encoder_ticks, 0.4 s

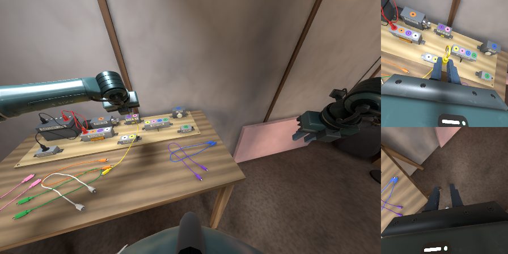R joints 83 82 -71 121 -105 86 -126, 436 -384 214, 41 -11 -91, -26 -97 0, 26. L joints 104 48 -101 102 -123 78 -99, 593 272 232, 62 26 -74, 39 -92 0, 13. Torso joints 392. Base. Head 0 38. Camera 116 0 513, 79 0 -62, 0 -100 0
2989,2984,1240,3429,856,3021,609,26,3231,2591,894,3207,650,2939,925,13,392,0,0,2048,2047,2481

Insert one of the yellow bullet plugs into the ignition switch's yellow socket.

2990,2983,1240,3428,857,3022,609,26,3157,2429,867,2892,637,2827,882,1,392,0,0,2048,2047,2481
